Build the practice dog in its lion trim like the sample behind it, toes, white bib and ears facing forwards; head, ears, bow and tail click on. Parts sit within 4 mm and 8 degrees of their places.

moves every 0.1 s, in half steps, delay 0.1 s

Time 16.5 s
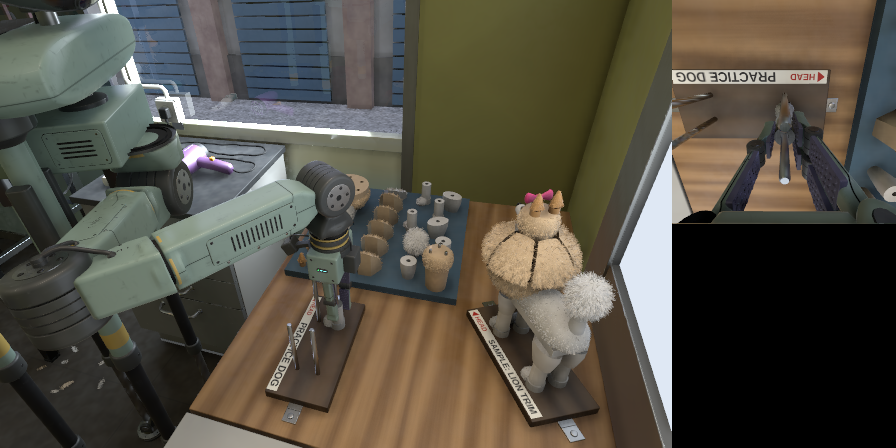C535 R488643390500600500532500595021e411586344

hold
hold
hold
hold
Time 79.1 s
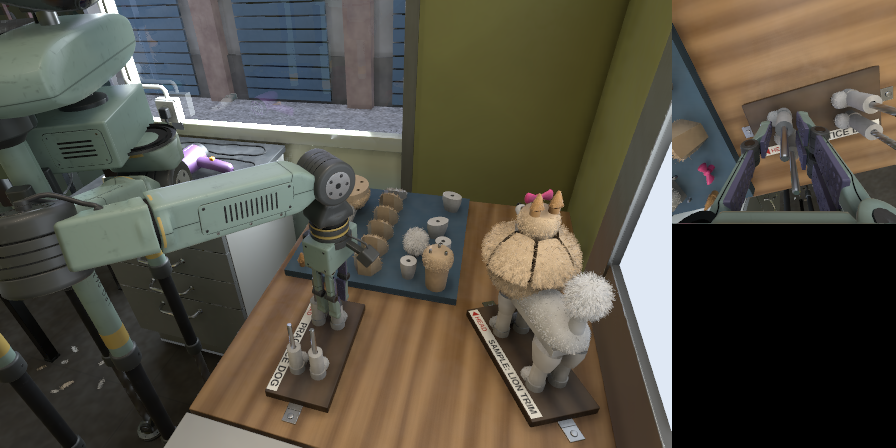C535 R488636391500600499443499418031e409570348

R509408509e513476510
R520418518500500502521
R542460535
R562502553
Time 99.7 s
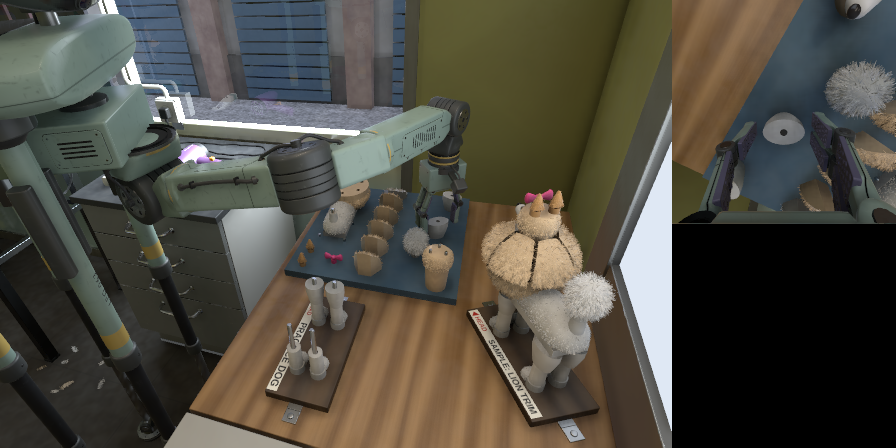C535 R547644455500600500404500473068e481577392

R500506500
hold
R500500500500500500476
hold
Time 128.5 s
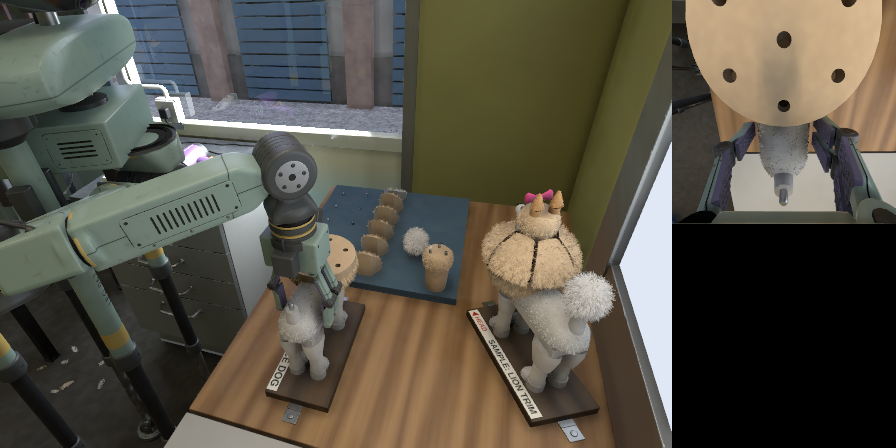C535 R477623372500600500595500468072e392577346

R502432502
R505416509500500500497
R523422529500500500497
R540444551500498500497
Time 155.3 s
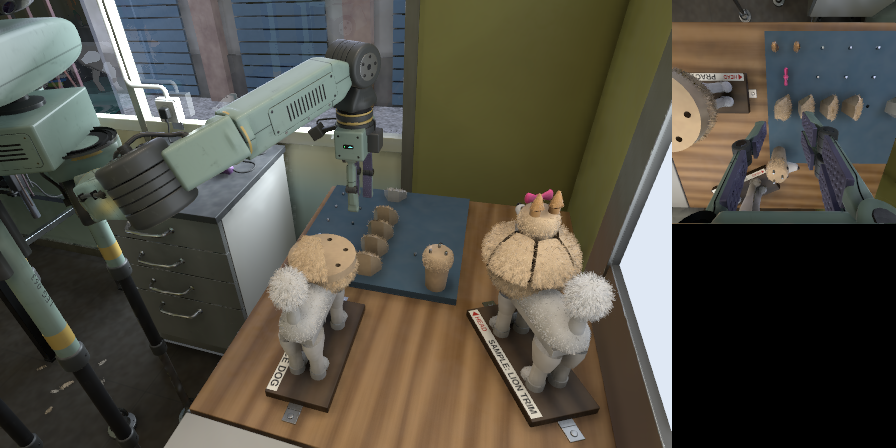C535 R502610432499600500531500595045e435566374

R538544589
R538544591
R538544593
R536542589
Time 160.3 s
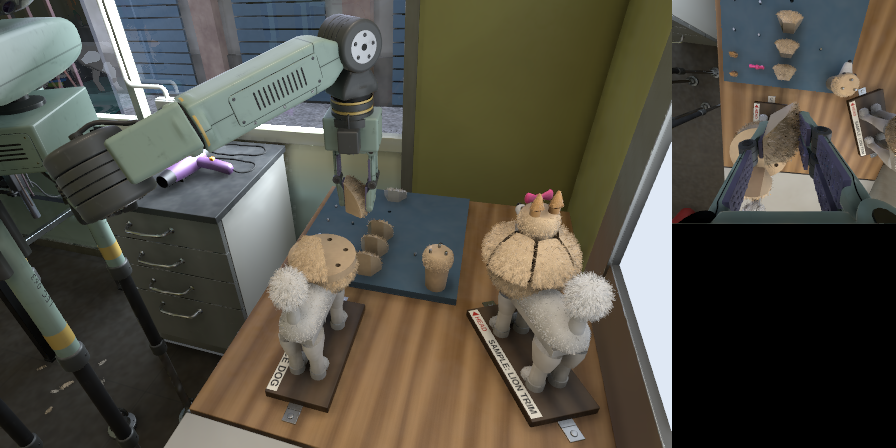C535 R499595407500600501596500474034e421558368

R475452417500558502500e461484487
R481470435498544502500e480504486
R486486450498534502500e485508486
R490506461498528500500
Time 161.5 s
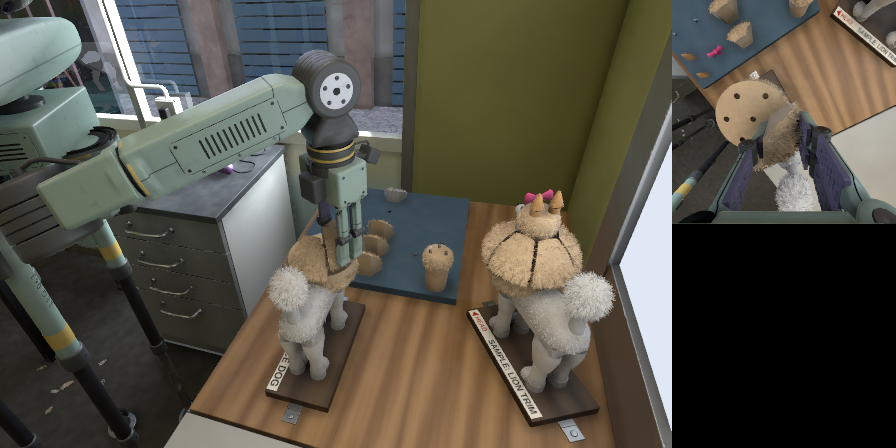C535 R492602383500600500566500425034e408565357

hold
R500502500
R500506500
R500510500500500502500
R500510500
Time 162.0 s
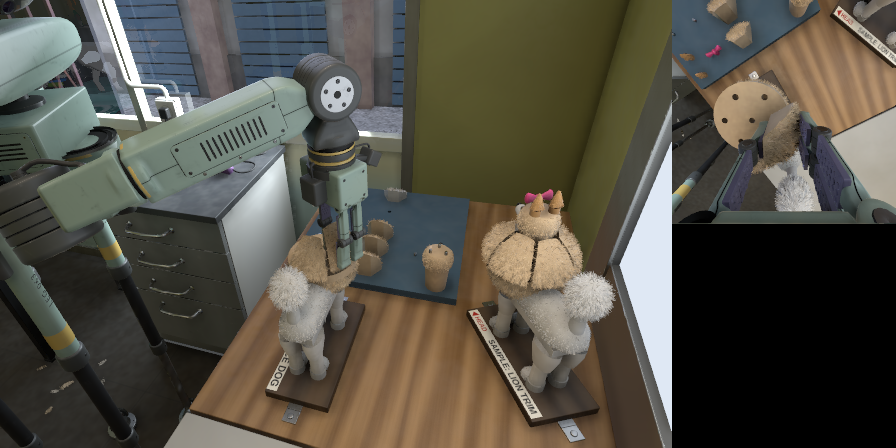C535 R492603383500600500566500425034e408565357

R500510500
R500510500
R500512500
R500512500
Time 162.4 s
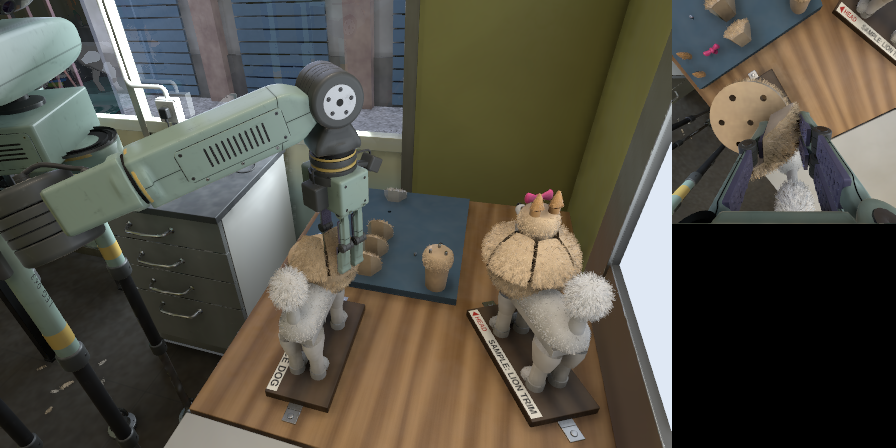C535 R492606383500600500566500425034e409566356

R498508500
hold
R500500500
hold
hold
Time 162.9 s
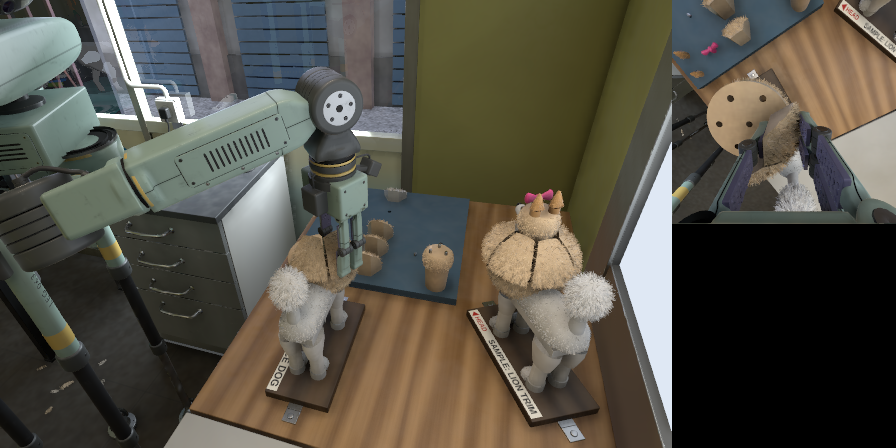C535 R492607383499600500566500425034e408567356

R500500500500500500510
hold
hold
hold
hold
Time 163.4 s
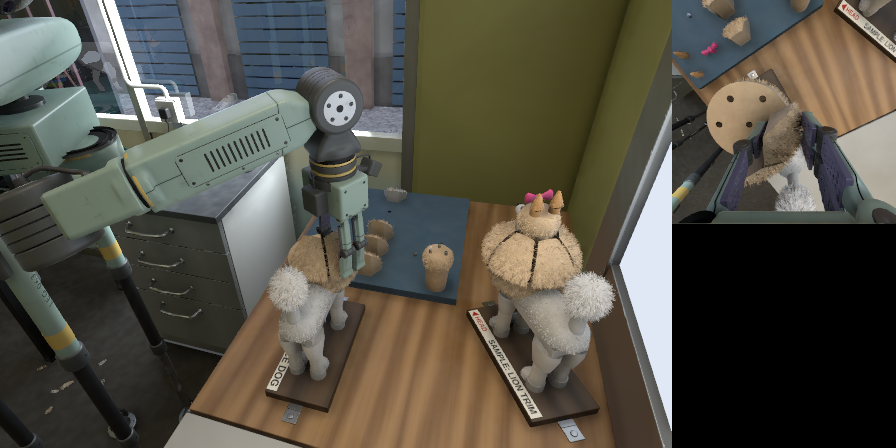C535 R492607383499600500566500425045e408567356

hold
R500480500
R500456500
R500430502500498500500
R501420506500494500500
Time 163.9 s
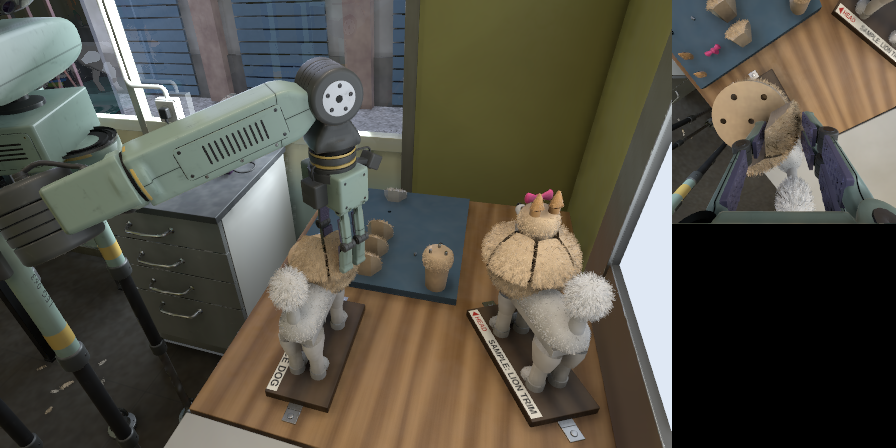C535 R492602383500600500566500425045e409565357

R505434523500482500500
R512460540500470500500
R518498556500454500500
R520528569500442500500
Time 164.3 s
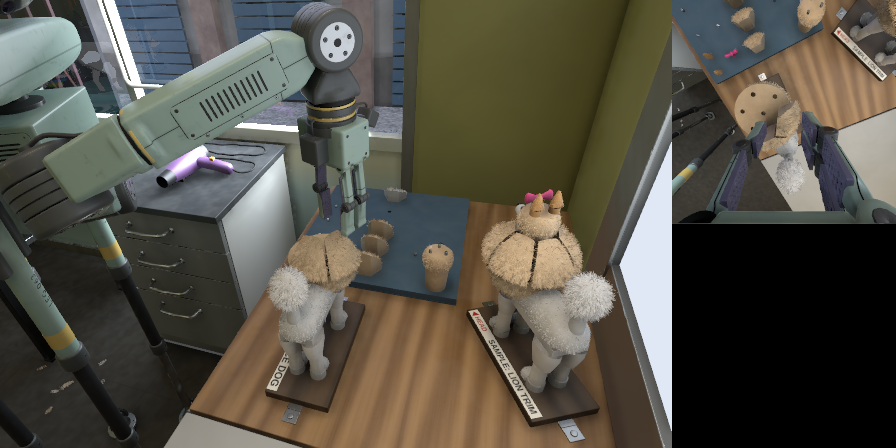C535 R493589388500600500575500434044e413559362

R521544577500436500500
R521546577500438500500
R522546575500438500500
R521548577500436500500
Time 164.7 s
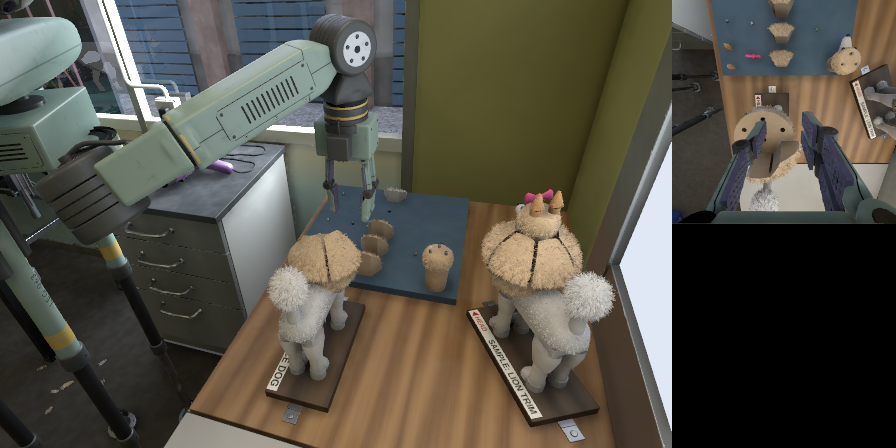C535 R498597404500600500597500474044e422564364

R521546577500436500500
R522544575502438500500
R522546575502438500500
R521548577500438498500
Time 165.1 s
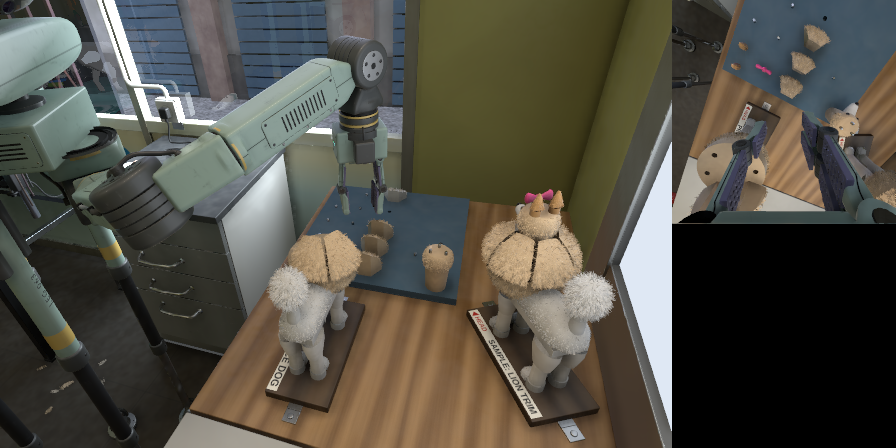C535 R502607420499600500598501522044e433571370

R521546579500436498500
R520544575500436500500e536502540
R522546575500436500500e535500544
R522544575500438498500e539518545
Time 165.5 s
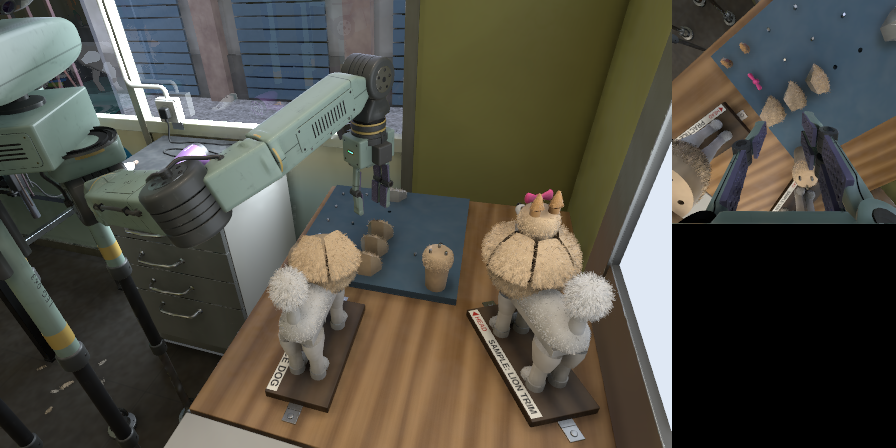C535 R507617437499600500576501565044e442575378

R520544573502440500500e539526545
R518542569502444500500
R513538546500462498500
R507532525500478498500
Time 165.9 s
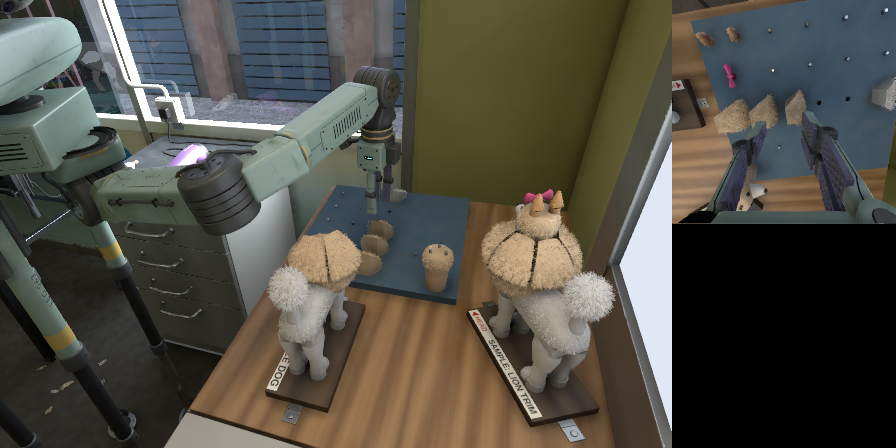C535 R512627453499600500540500592045e451580388

R503520510
hold
hold
hold
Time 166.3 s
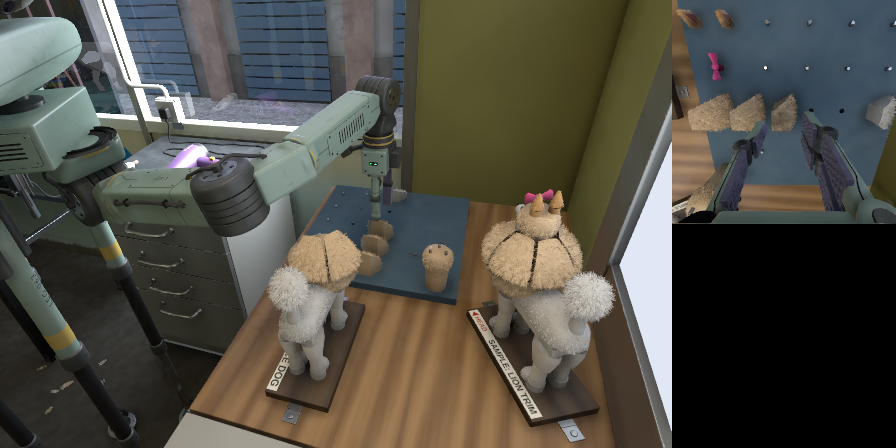C535 R513631456500600500531500595045e453582390

R502514500
R502528500
R500542500
R500546498500502500500
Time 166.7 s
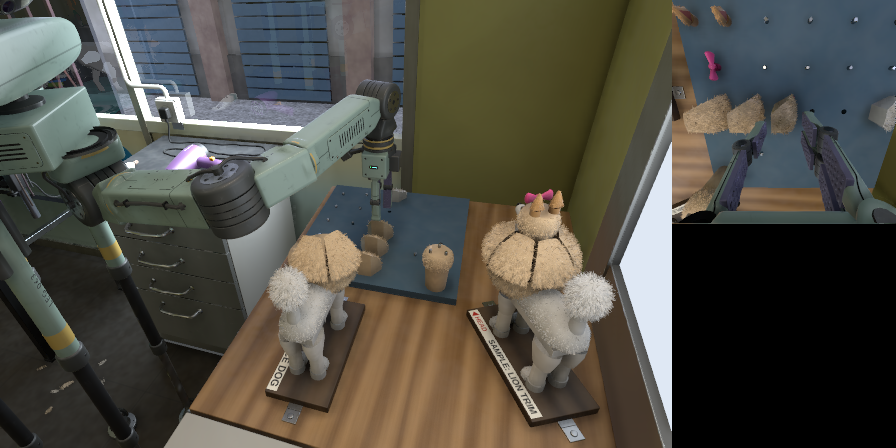C535 R513634456500600500531500595044e453584390

R500548498
R500548500
R500540500
R500532500
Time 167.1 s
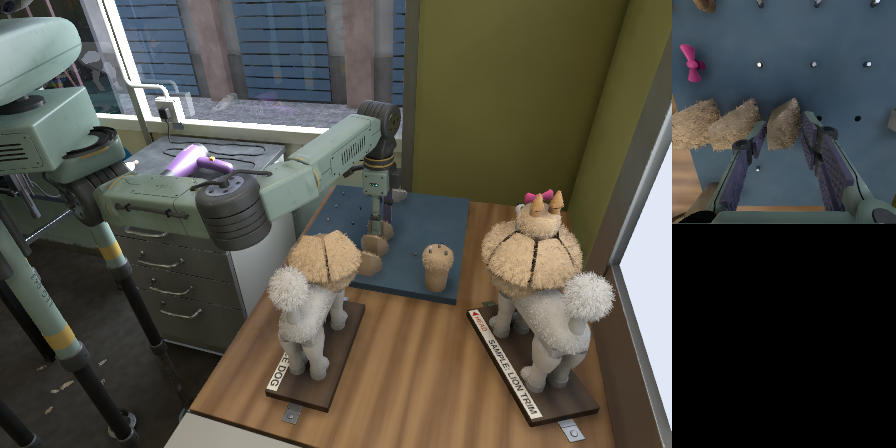C535 R513644456500600500532500595045e453588389

R500516500
R500504500
hold
R500500500500500500487
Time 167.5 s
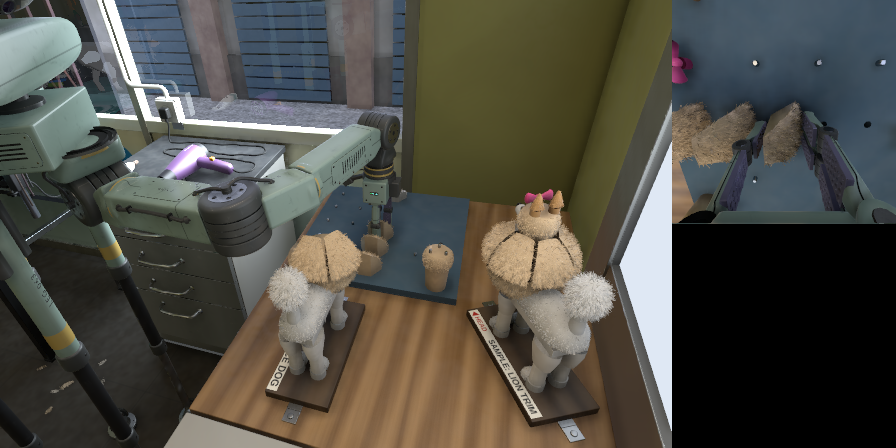C535 R513649456500600500532500595045e453591388

hold
hold
hold
hold
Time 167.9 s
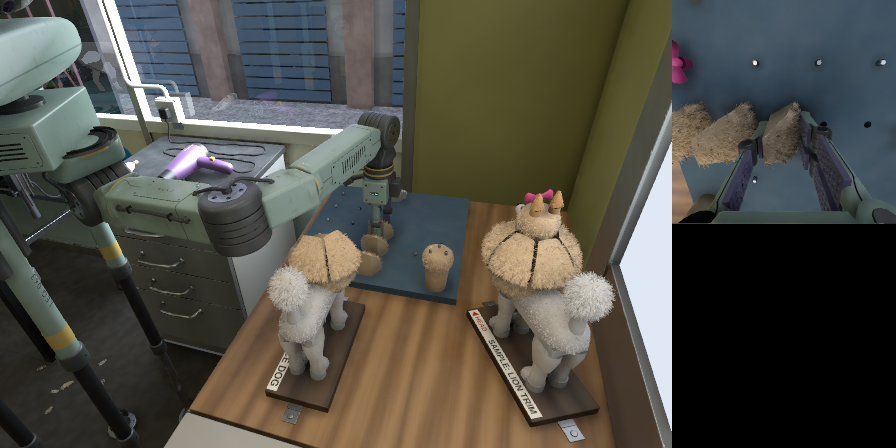C535 R513649456500600500532500595035e453591388

hold
R500500500500500500496
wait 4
R500480500
R500458496
R498432486500506500500
R493418473502514500500
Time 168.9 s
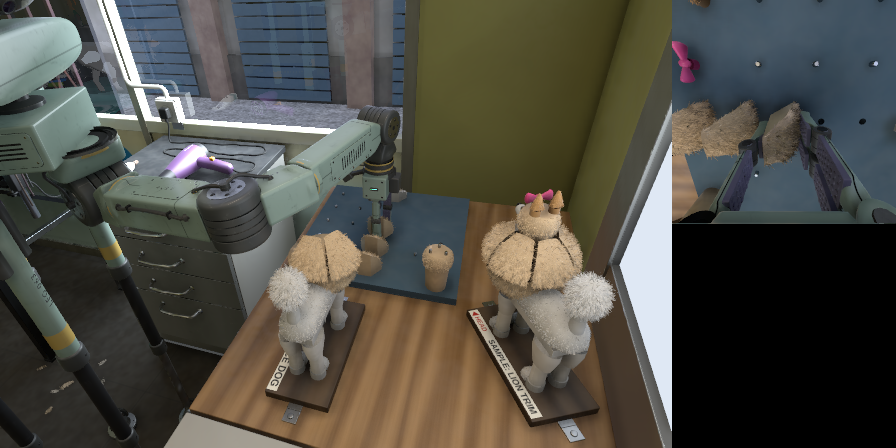C535 R513644456500600500532500595034e453588388

R487418454500524500500
R481424435500532500500
R480430427500536500500
R479436423500536502500
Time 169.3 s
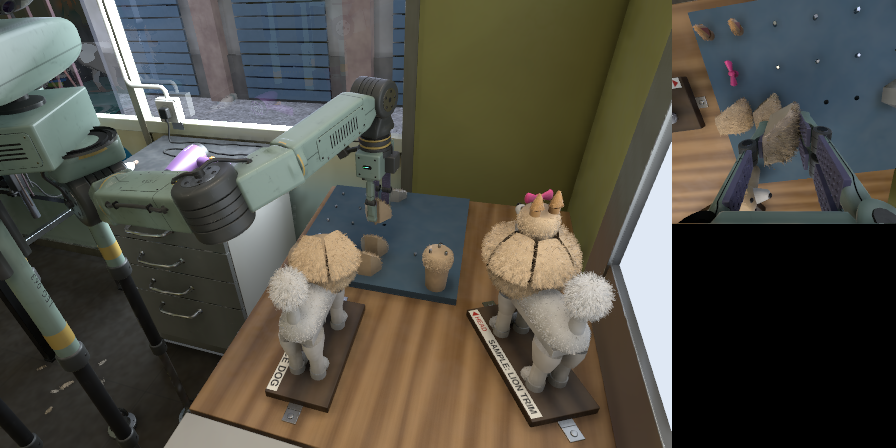C535 R510627446501600500547499588034e447580382

R479436421500538502500
R479434421500538502500
R479436423500538500500
R479436421500538500500
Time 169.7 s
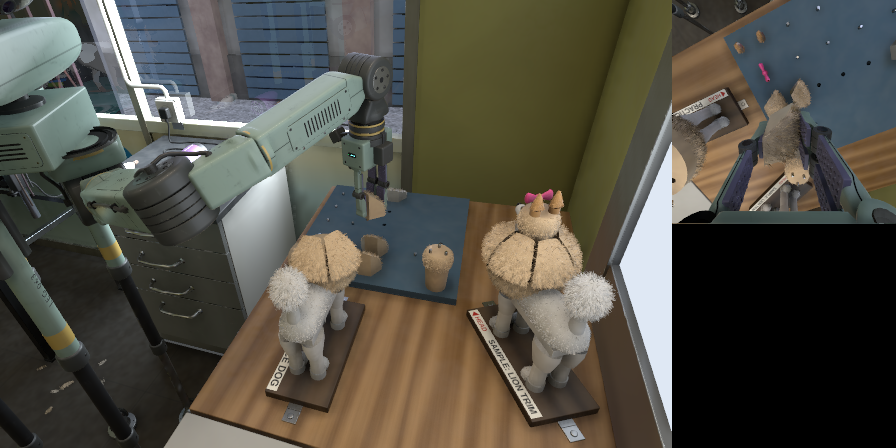C535 R505613429500600501570499571034e437572373

R479436423500538502500
R479434421500540502500
R479436421498540500500
R478440425498536500500
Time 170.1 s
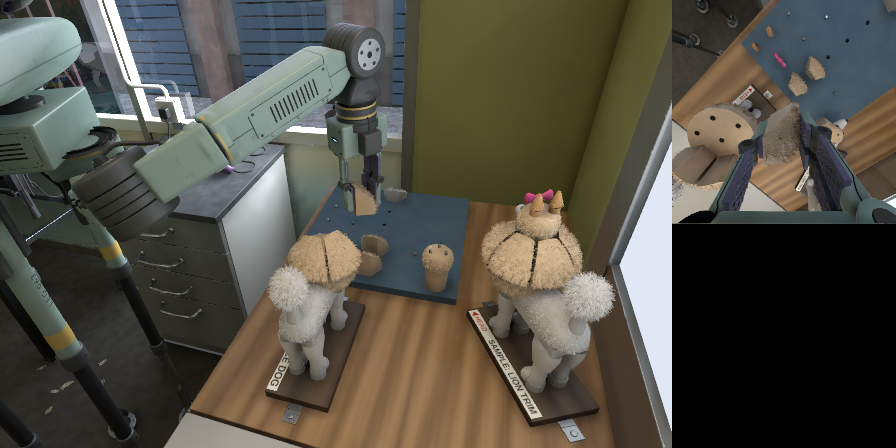C535 R501598412500600501588499548034e427565367

R482458429500532500500
R485486440500530502500
R490528461500520502500
R494558481498510500500
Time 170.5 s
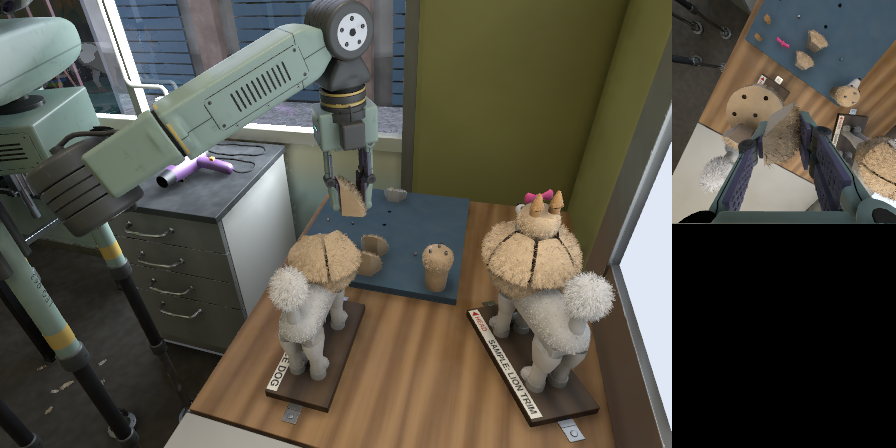C535 R496590397500600501597499524034e418561364

R499564492
R500548498500500500500
R500524502
hold
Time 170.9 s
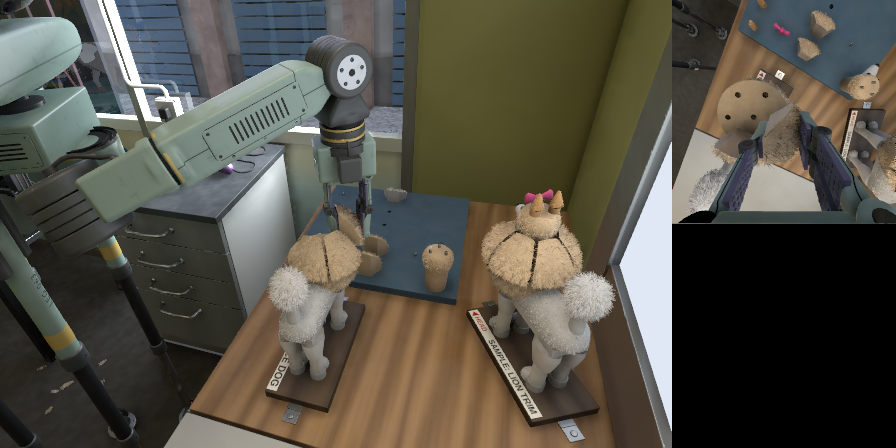C535 R496601395500600500598500520034e416566360

hold
hold
R500502500
R500506500
R500508498
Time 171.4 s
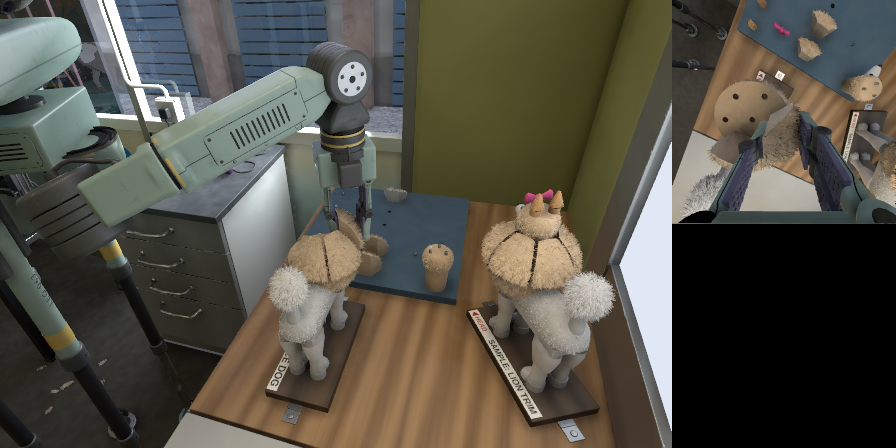C535 R496602395500600500598500520034e416567360

R500508498
R498510500
R498510500
R500508500
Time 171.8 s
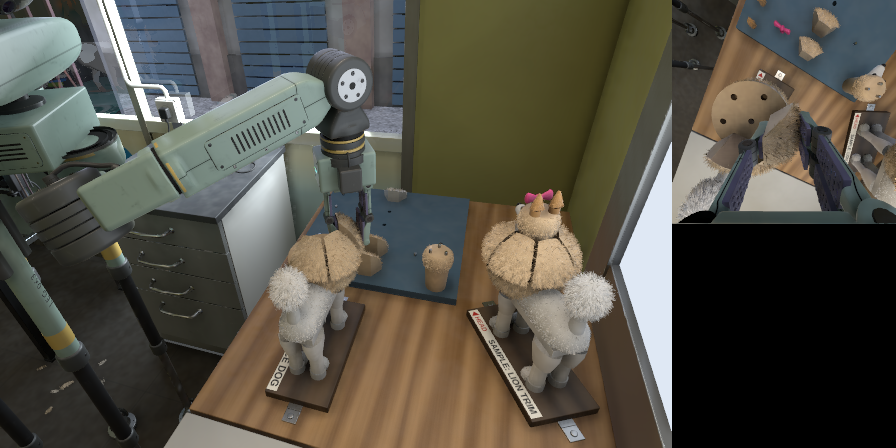C535 R495605395500600500598500520034e416568359

R500508500
R500510500
R500510500
hold
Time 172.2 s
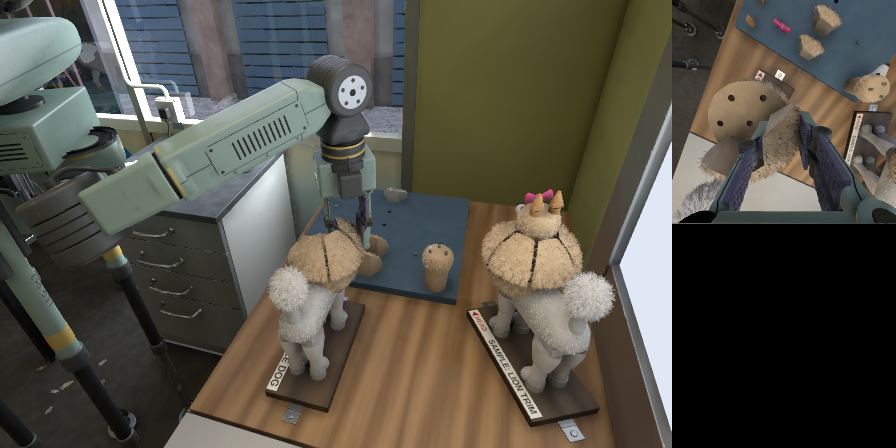C535 R496607394500600500598500520034e416569359

R500502500
hold
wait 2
R500500500500500502510
hold
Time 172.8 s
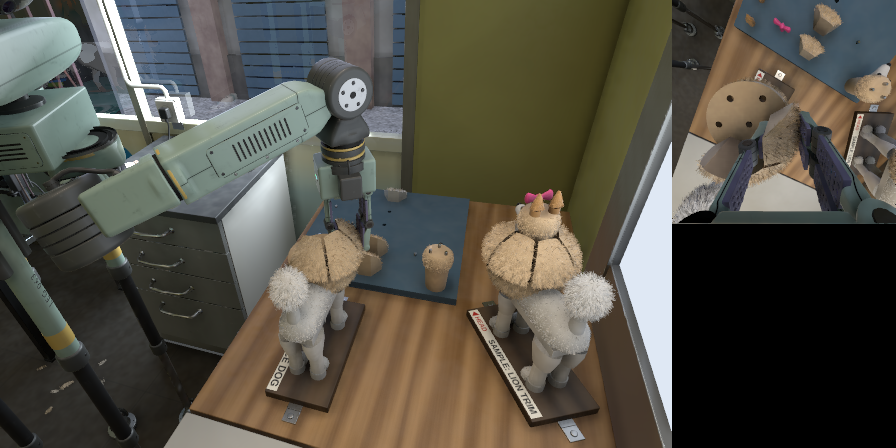C535 R496607394500600500598500520034e416569358

hold
hold
hold
hold
R500480500
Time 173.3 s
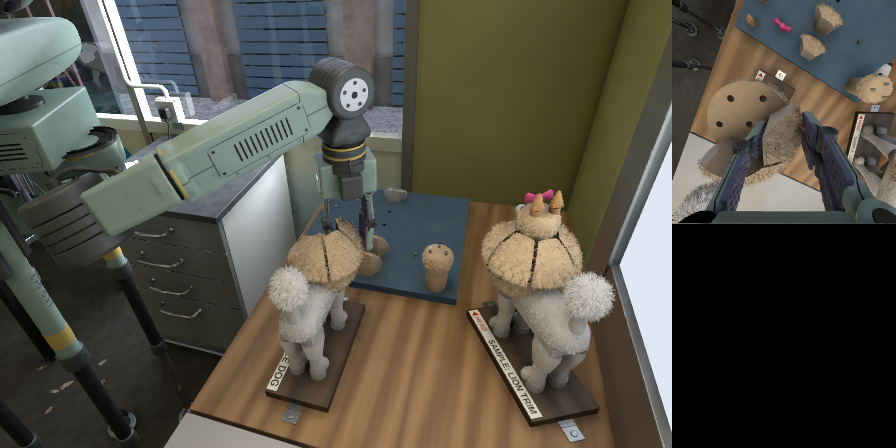C535 R496607394499600500598501520045e416569359

R500456500
R500432502500502500500
R502422504500504500500
R503434512500516500500
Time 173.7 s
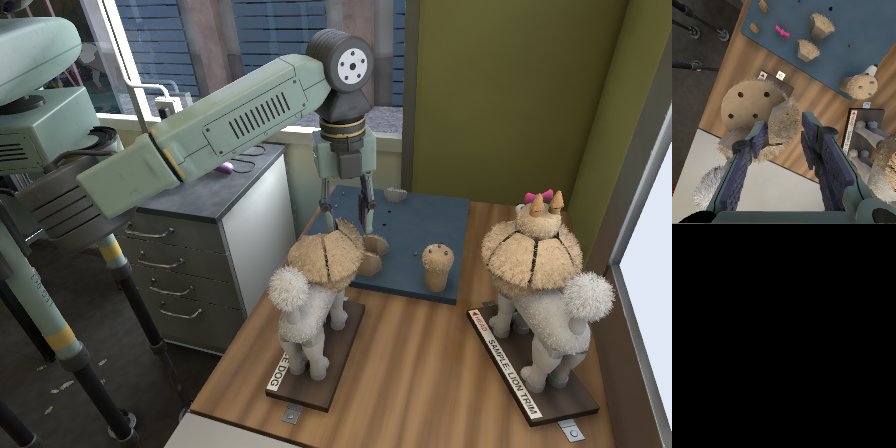C535 R496596395499600500598501519045e417565361

R505458523498528500500
R510496535498544500500
R513526544500556500500
R512544550500562498500
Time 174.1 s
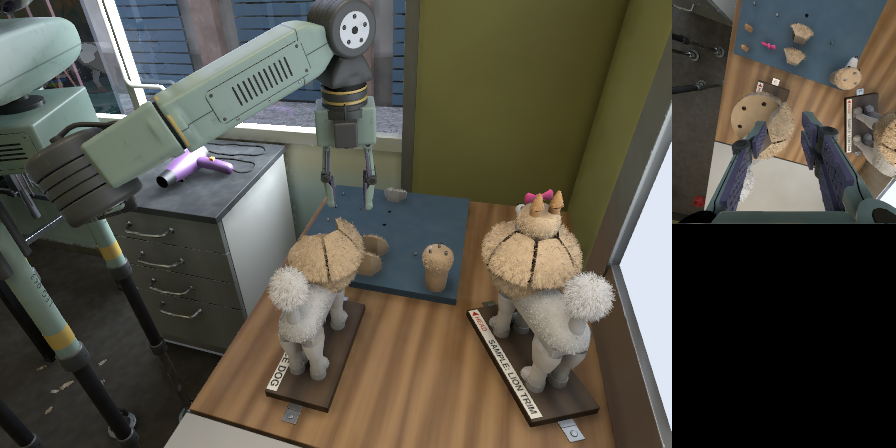C535 R497590401500600500600500493045e419559366

R512546550500564498500
R514548552500566500500e521506512
R514546552500564500500e529520509
R514548550500564498500
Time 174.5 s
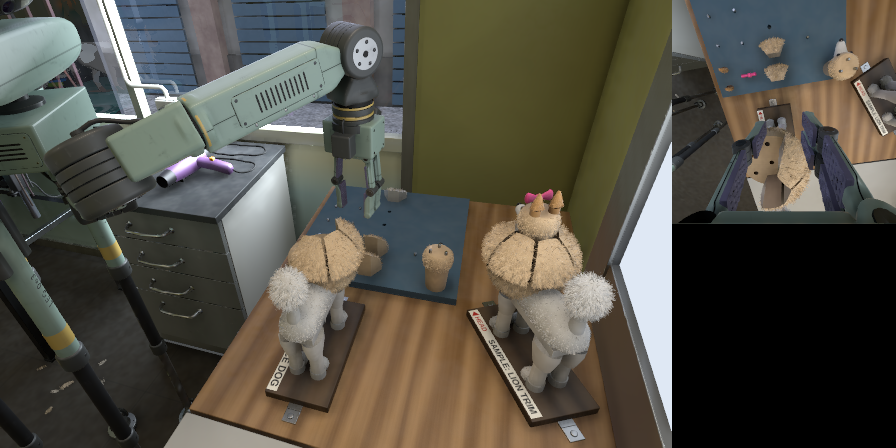C535 R500600412499600499585500448045e423558368

R513546548500564498500e527518511
R512546550500564500500e533528512
R512548552500566500500e530520516
R512546550500564498500e526510519
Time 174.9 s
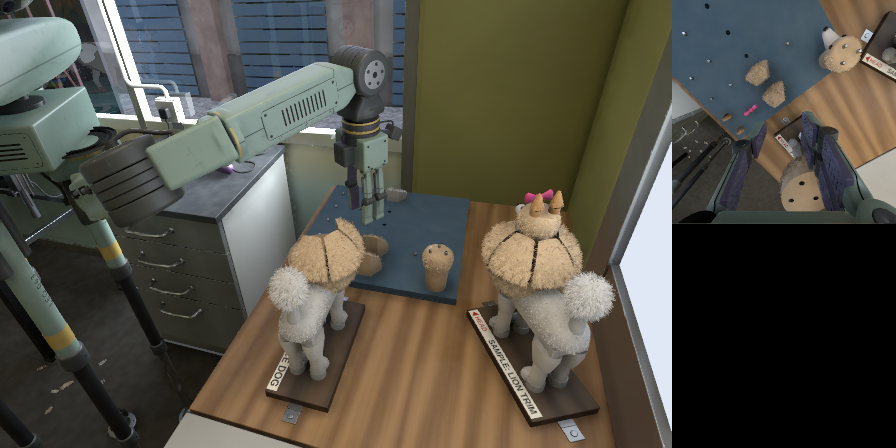C535 R503611423499600499552500414045e430563371

R512546552500566498500e530526516
R514546550502564498500e534528518
R514546550502564498500e530516522
R513544548500562500500
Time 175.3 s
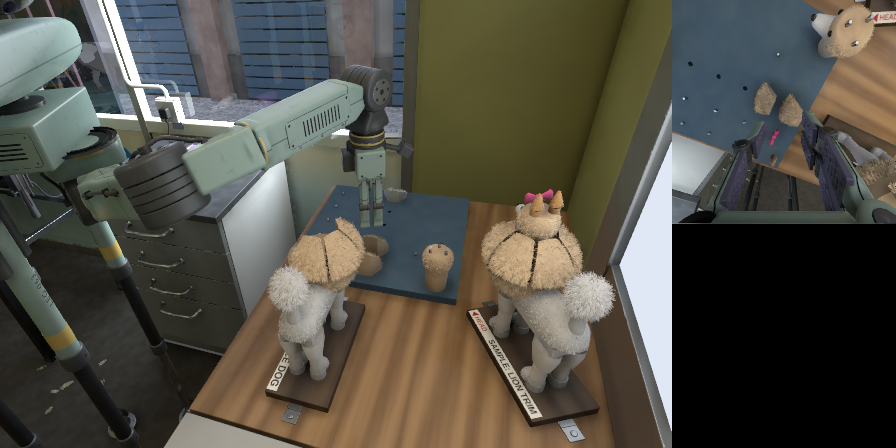C535 R506621434499600500505500400045e437568375

R509540543500554500500
R509538529500538498500
R504532515500522498500
R501518506
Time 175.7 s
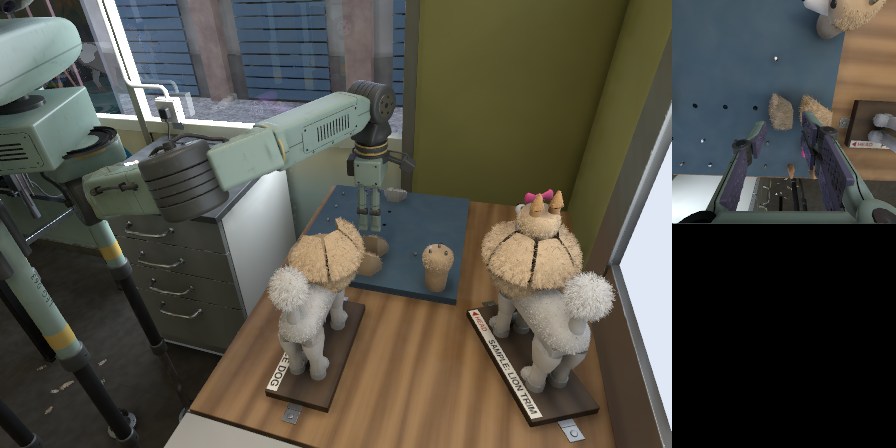C535 R508630441500600499471499404045e442569380

R500506502
R500500500500500500500
hold
R500502500
R500514500
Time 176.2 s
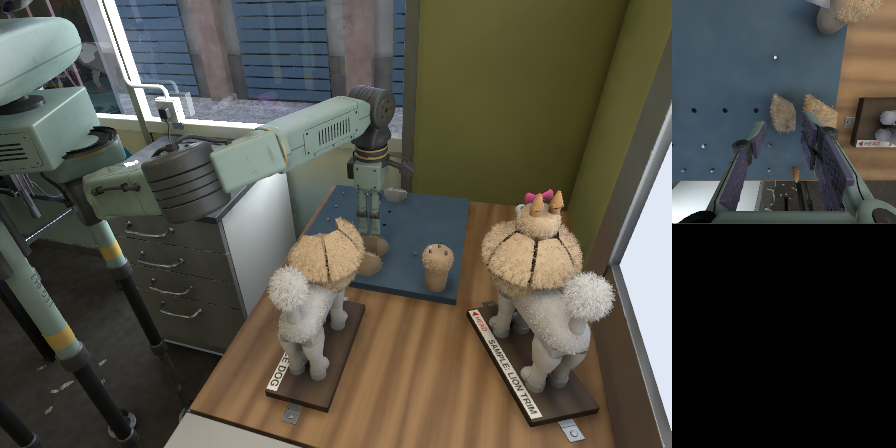C535 R508631442500600499469499405045e442570380

R500526500
R500540500
R498548500502502498500
R498550500
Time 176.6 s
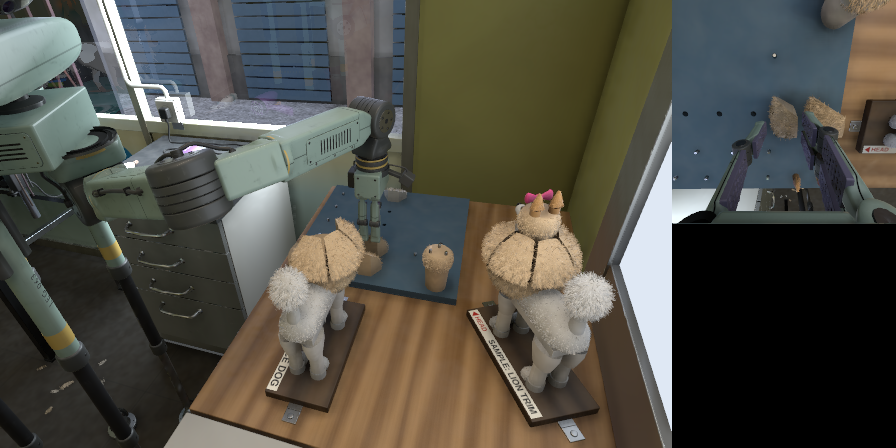C535 R508638442500600500469500405045e443572380

R500546500500500500500
R500540500
R500530502
R500516500
